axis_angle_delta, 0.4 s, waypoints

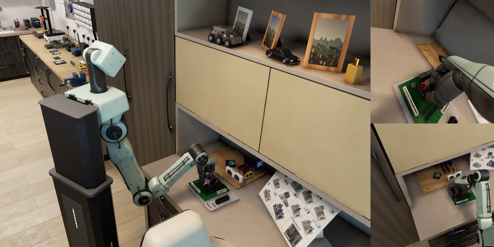R 488 -221 89, 0 0 -100, 100 7 0, 14, tips 15 33 148, 26 77 149, 8 54 84, -13 51 75. Base. Camera -702 -895 1148, 73 49 -47, 56 -83 1

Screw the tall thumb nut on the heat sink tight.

position: 0.0 0.0 0.0; gripper: 0.0; thumb: -0.6 1.6 -0.1; index: 0.8 -1.6 -0.2; middle: 0.0 0.0 -0.1; ring: 0.0 0.0 0.0
base: 0.0 0.0 0.0
